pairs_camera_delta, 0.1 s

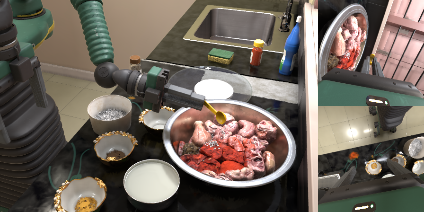R -275 25 632, 1 81 59, 32 -56 77, 110. L 104 -9 812, 94 29 -17, 15 -82 -56, 11. Base. Camera 640, -1 -81 -59

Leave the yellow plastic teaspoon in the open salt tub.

R: position x=+0 y=+0 z=+0 rotation rx=-0.1 ry=+0.0 rz=+0.0 | L: position x=+0 y=-1 z=-1 rotation rx=-25.0 ry=-7.7 rz=+5.1 grip=-4 | base forward=+0 left=+0 turn_left=+0.0
